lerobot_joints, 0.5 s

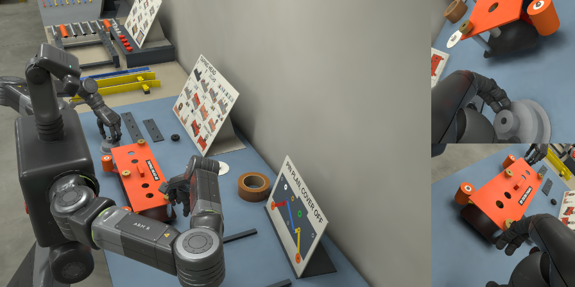R joints 101 56 -98 128 115 -55 -35, 294 -101 183, 0 0 -100, -16 99 0, 44, tips 15 17 124, 24 76 125, 6 76 125, -10 40 66, -22 39 59. L joints 98 116 -115 95 124 -67 -89, 202 545 51, 0 -1 -100, -56 83 0, 40, tips 15 -19 124, 24 -74 126, 6 -74 125, -10 -40 66, -21 -39 60. Torso joints 333. Base. Camera 11 -1030 1063, 32 76 -56, 92 -39 1
{"right_j1.pos": 100.7, "right_j2.pos": 55.9, "right_j3.pos": -98.2, "right_j4.pos": 127.9, "right_j5.pos": 114.6, "right_j6.pos": -54.7, "right_j7.pos": -35.0, "right_grip.pos": 45, "right_thumb_x.pos": 14.8, "right_thumb_y.pos": 17.4, "right_thumb_z.pos": 123.9, "right_index_x.pos": 23.9, "right_index_y.pos": 75.9, "right_index_z.pos": 125.1, "right_middle_x.pos": 6.0, "right_middle_y.pos": 76.0, "right_middle_z.pos": 124.7, "right_ring_x.pos": -9.9, "right_ring_y.pos": 40.5, "right_ring_z.pos": 66.0, "right_little_x.pos": -21.5, "right_little_y.pos": 39.4, "right_little_z.pos": 59.5, "left_j1.pos": 98.5, "left_j2.pos": 115.8, "left_j3.pos": -114.6, "left_j4.pos": 95.2, "left_j5.pos": 124.2, "left_j6.pos": -67.2, "left_j7.pos": -88.7, "left_grip.pos": 41, "left_thumb_x.pos": 15.2, "left_thumb_y.pos": -19.1, "left_thumb_z.pos": 124.4, "left_index_x.pos": 23.7, "left_index_y.pos": -73.5, "left_index_z.pos": 125.6, "left_middle_x.pos": 6.0, "left_middle_y.pos": -74.0, "left_middle_z.pos": 125.1, "left_ring_x.pos": -9.9, "left_ring_y.pos": -39.9, "left_ring_z.pos": 66.1, "left_little_x.pos": -21.5, "left_little_y.pos": -39.0, "left_little_z.pos": 59.7, "t1.pos": 332.6, "forward.pos": 0.0, "left.pos": 0.0, "turn_left.pos": 0.0}

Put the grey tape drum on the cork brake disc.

{"right_j1.pos": 100.8, "right_j2.pos": 55.9, "right_j3.pos": -98.2, "right_j4.pos": 127.9, "right_j5.pos": 114.6, "right_j6.pos": -54.7, "right_j7.pos": -35.0, "right_grip.pos": 46, "right_thumb_x.pos": 14.9, "right_thumb_y.pos": 17.5, "right_thumb_z.pos": 124.0, "right_index_x.pos": 23.8, "right_index_y.pos": 76.0, "right_index_z.pos": 125.1, "right_middle_x.pos": 6.0, "right_middle_y.pos": 75.2, "right_middle_z.pos": 124.9, "right_ring_x.pos": -9.9, "right_ring_y.pos": 40.5, "right_ring_z.pos": 66.3, "right_little_x.pos": -20.7, "right_little_y.pos": 39.5, "right_little_z.pos": 59.5, "left_j1.pos": 98.6, "left_j2.pos": 115.7, "left_j3.pos": -115.1, "left_j4.pos": 95.0, "left_j5.pos": 124.3, "left_j6.pos": -66.9, "left_j7.pos": -89.0, "left_grip.pos": 24, "left_thumb_x.pos": 15.3, "left_thumb_y.pos": -26.3, "left_thumb_z.pos": 124.4, "left_index_x.pos": 23.7, "left_index_y.pos": -61.8, "left_index_z.pos": 125.7, "left_middle_x.pos": 6.0, "left_middle_y.pos": -64.3, "left_middle_z.pos": 125.1, "left_ring_x.pos": -9.7, "left_ring_y.pos": -40.0, "left_ring_z.pos": 66.4, "left_little_x.pos": -21.2, "left_little_y.pos": -39.0, "left_little_z.pos": 60.0, "t1.pos": 332.6, "forward.pos": 0.1, "left.pos": 0.1, "turn_left.pos": 0.0}
